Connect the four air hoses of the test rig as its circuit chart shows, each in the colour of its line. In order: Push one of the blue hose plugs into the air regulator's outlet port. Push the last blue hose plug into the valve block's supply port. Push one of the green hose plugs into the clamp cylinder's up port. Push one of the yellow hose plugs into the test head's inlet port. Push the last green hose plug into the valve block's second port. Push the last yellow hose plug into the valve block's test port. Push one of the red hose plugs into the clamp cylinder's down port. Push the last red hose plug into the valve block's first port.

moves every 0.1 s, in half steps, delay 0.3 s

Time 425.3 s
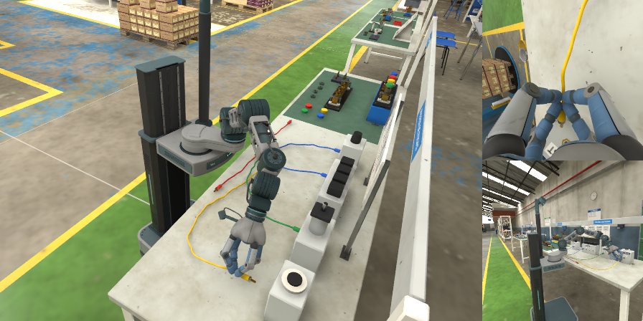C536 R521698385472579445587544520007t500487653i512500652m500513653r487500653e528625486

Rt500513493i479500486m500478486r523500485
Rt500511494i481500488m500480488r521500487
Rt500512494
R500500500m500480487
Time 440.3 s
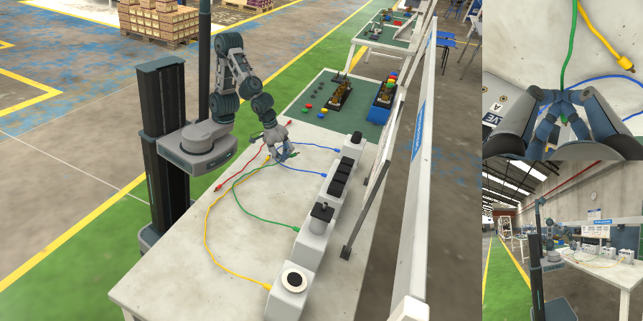C536 R565692520546588487556482581000t500488657i511500657m500506649r491500650e499595575

R496506418515544522500
R498510415516544527500
R501514415515542529500
R516518414512536525500
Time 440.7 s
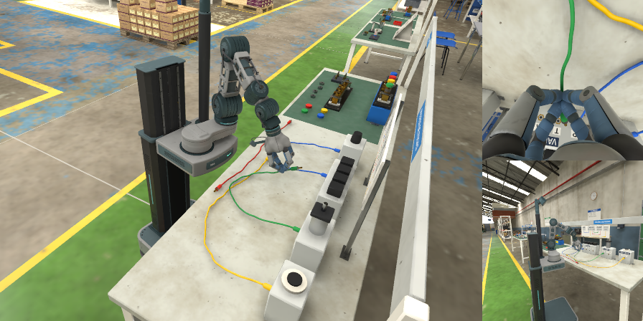C536 R564693502535592481582479553000t500488657i511500657m500506649r491500650e507596565

R530520419508526520500
R535516439504514512500
R535510465
R520502487
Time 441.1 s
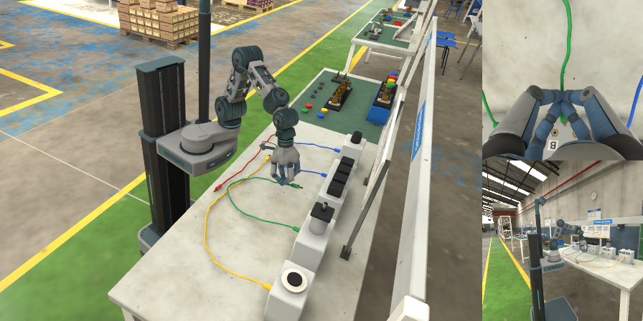C536 R564696484511598484597493524000t500488657i511500657m500506649r491500650e520600547

R507500497
hold
R500500500
hold
